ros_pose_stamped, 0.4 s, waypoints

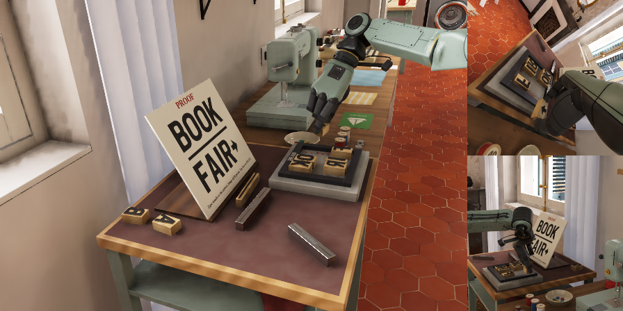R 556 -333 87, 27 -11 -96, 38 93 0, 28, tips 20 23 148, 20 87 150, 8 54 76, -13 51 68. Base. Camera 582 657 484, 20 -88 -44, -98 -19 -6
pose: {position: {x: 0.5564, y: -0.3334, z: 0.0871}, orientation: {x: 0.191, y: 0.970, z: -0.028, w: 0.147}}
gripper: {position: 0.0281}
thumb: {thumb_x: 0.0197, thumb_y: 0.0234, thumb_z: 0.1485}
index: {index_x: 0.0197, index_y: 0.0872, index_z: 0.1498}
middle: {middle_x: 0.0083, middle_y: 0.0538, middle_z: 0.0763}
ring: {ring_x: -0.0133, ring_y: 0.0507, ring_z: 0.0677}
base: {forward: 0.0000, left: 0.0000, turn_left: 0.000}

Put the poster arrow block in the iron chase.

pose: {position: {x: 0.5566, y: -0.3334, z: 0.0863}, orientation: {x: 0.194, y: 0.970, z: -0.031, w: 0.145}}
gripper: {position: 0.0133}
thumb: {thumb_x: 0.0206, thumb_y: 0.0361, thumb_z: 0.1465}
index: {index_x: 0.0218, index_y: 0.0746, index_z: 0.1478}
middle: {middle_x: 0.0083, middle_y: 0.0533, middle_z: 0.0766}
ring: {ring_x: -0.0133, ring_y: 0.0508, ring_z: 0.0676}
base: {forward: -0.0507, left: 0.0000, turn_left: 0.000}
